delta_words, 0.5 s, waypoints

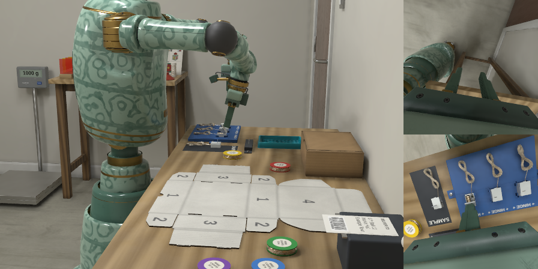R 85 376 1683, -24 97 3, 13 0 99, 0. L 132 336 2026, -1 100 -1, 99 1 -15, 40. Base. Camera 1252, 0 24 97, 100 0 0

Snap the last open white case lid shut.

R left 24 down 12 away 3 tipnear 2 tipright 13 L right 0 B500500500
